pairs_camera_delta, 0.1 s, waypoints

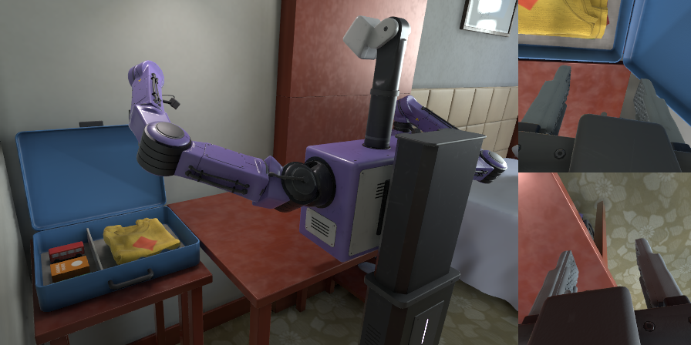R 546 -48 1319, -4 95 32, 93 -8 35, 60. L -340 -76 1001, -16 88 45, -50 -47 73, 66. Base. Camera 587, 4 -95 -32

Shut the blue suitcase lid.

R: position x=+0 y=+0 z=+0 rotation rx=+0.0 ry=-0.5 rz=-0.1 | L: position x=-3 y=-35 z=+15 rotation rx=+1.8 ry=-9.8 rz=+11.2 | base forward=+0 left=+0 turn_left=+0.0
